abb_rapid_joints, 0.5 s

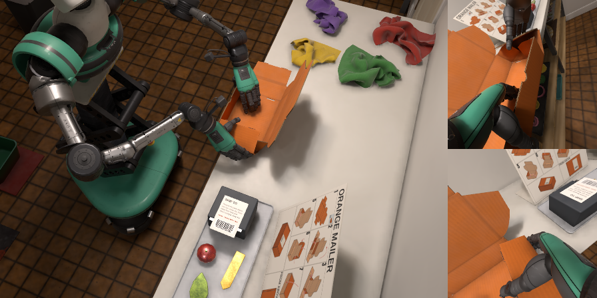R joints 69 45 -73 105 35 -63 135, 604 -81 871, 36 67 -65, 65 -68 -34, 96, tips 26 -10 123, 16 113 121, 4 107 125, -13 107 122, -28 104 102. L joints 46 34 -38 99 53 -74 -13, 541 115 821, 1 9 -100, -63 77 7, 96, tips 16 8 122, 21 -106 124, 2 -106 125, -12 -107 122, -28 -104 102. Torso joints 215. Base. Camera 819 -864 2073, -18 51 -84, 94 34 0
T_ROB_R: MoveAbsJ [69.4,44.6,-72.6,105.3,34.5,-62.7,134.9], vmax, fine, tool0;
T_ROB_R: g_MoveTo 96.0;
T_ROB_R: Set_thumb [26.4,-10.1,123.5];
T_ROB_R: Set_index [16.0,112.5,120.9];
T_ROB_R: Set_middle [3.5,106.7,125.2];
T_ROB_R: Set_ring [-12.7,106.8,121.9];
T_ROB_R: Set_little [-28.0,104.3,102.2];
T_ROB_L: MoveAbsJ [46.0,34.0,-38.3,99.1,53.4,-74.3,-13.4], vmax, fine, tool0;
T_ROB_L: g_MoveTo 96.0;
T_ROB_L: Set_thumb [15.6,8.5,122.5];
T_ROB_L: Set_index [21.4,-106.0,124.1];
T_ROB_L: Set_middle [1.5,-106.4,125.4];
T_ROB_L: Set_ring [-12.5,-107.3,122.0];
T_ROB_L: Set_little [-28.2,-104.0,102.5];
Set_torso [214.6];
Set_base [0.0,0.0,0.0];

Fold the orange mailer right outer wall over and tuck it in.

T_ROB_R: MoveAbsJ [68.5,48.8,-75.7,99.9,41.7,-34.3,119.9], vmax, fine, tool0;
T_ROB_R: g_MoveTo 85.7;
T_ROB_R: Set_thumb [7.3,-8.1,123.3];
T_ROB_R: Set_index [25.4,93.0,127.3];
T_ROB_R: Set_middle [3.9,106.5,125.3];
T_ROB_R: Set_ring [-12.6,106.3,121.8];
T_ROB_R: Set_little [-27.5,103.8,102.3];
T_ROB_L: MoveAbsJ [47.1,32.8,-39.8,96.0,53.6,-76.2,-14.3], vmax, fine, tool0;
T_ROB_L: Set_thumb [14.3,8.2,122.5];
T_ROB_L: Set_index [21.7,-105.5,124.6];
T_ROB_L: Set_middle [5.5,-106.6,126.5];
T_ROB_L: Set_little [-28.1,-104.2,102.5];
Set_torso [213.8];
Set_base [-0.1,-0.1,0.0];
